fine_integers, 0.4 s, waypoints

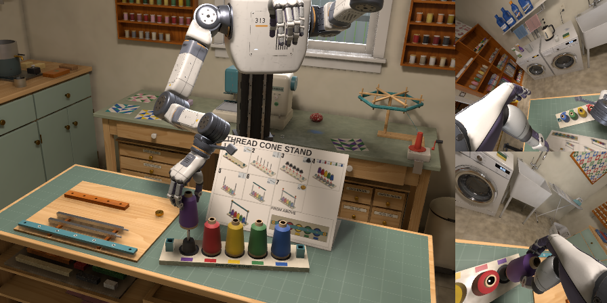R 596 -340 184, 0 0 -100, 51 -86 0, 39, tips 15 17 124, 24 72 126, 6 71 125, -10 42 56, -22 42 51. L 558 -96 635, 0 0 -100, -100 0 0, 96, tips 15 12 123, 21 -106 124, 4 -106 125, -13 -107 122, -28 -104 102. Base. Camera 1734 -419 840, -90 15 -40, 16 99 2
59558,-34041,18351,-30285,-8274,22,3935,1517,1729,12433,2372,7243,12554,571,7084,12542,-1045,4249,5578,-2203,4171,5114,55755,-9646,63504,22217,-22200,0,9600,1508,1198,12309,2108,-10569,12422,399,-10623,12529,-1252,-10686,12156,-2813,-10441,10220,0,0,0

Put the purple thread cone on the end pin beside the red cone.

59759,-34257,17986,-30288,-8271,-17,2442,1517,3628,12033,2269,6338,12404,671,6284,12242,-1067,4275,5547,-2148,4126,5147,55736,-9618,63511,22214,-22198,4,9600,1508,1198,12309,2108,-10569,12422,399,-10623,12529,-1252,-10686,12156,-2813,-10441,10220,1,2,2
